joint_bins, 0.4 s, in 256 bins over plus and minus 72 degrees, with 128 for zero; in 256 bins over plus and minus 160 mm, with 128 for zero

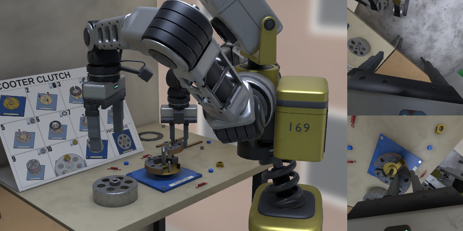R joints 102 71 -110 138 -93 82 142, 296 -245 113, 0 0 -100, -97 -24 0, 28. L joints -13 129 34 123 -50 82 -133, 319 248 297, 0 0 -100, 0 100 0, 110. Torso joints 433. Base. Camera -76 1138 618, 26 -92 -28, -96 -27 -1

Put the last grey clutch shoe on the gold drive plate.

124 125 126 127 123 125 134 0 128 128 128 128 128 128 128 255 128 128 128 128
